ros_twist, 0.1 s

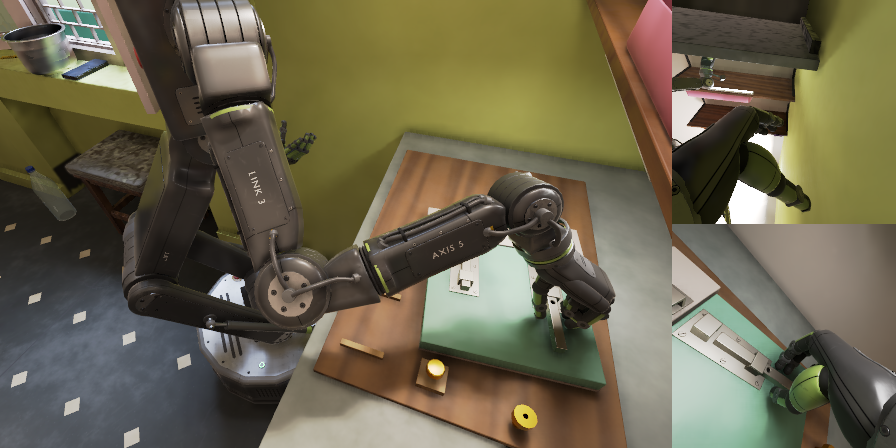R 395 -578 857, -7 -11 -99, 79 -61 2, 24, tips 15 28 125, 23 66 126, 6 67 126, -10 42 57, -21 41 53. L 227 188 798, 62 28 73, -45 89 3, 96, tips 15 12 123, 21 -106 124, 4 -106 125, -13 -107 122, -28 -104 102. Base. Camera -2 -711 1344, 24 65 -72, 92 -38 -3

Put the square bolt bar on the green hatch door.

right_twist: {linear: {x: -0.061, y: -0.082, z: -0.005}, angular: {x: 0.00, y: 0.00, z: 0.00}}
right_gripper: {position: 0.027}
right_thumb: {thumb_x: 0.000, thumb_y: 0.011, thumb_z: 0.001}
right_index: {index_x: 0.000, index_y: 0.000, index_z: 0.000}
right_middle: {middle_x: 0.000, middle_y: 0.000, middle_z: 0.000}
right_ring: {ring_x: 0.000, ring_y: -0.003, ring_z: 0.013}
right_little: {little_x: 0.001, little_y: -0.007, little_z: 0.011}
left_twist: {linear: {x: 0.000, y: 0.000, z: 0.000}, angular: {x: 0.00, y: 0.00, z: 0.00}}
left_gripper: {position: 0.096}
left_thumb: {thumb_x: 0.000, thumb_y: 0.000, thumb_z: 0.000}
left_index: {index_x: 0.000, index_y: 0.000, index_z: 0.000}
left_middle: {middle_x: 0.000, middle_y: 0.000, middle_z: 0.000}
left_ring: {ring_x: 0.000, ring_y: 0.000, ring_z: 0.000}
left_little: {little_x: 0.000, little_y: 0.000, little_z: 0.000}
cmd_vel: {linear: {x: 0.000, y: 0.000}, angular: {z: 0.00}}
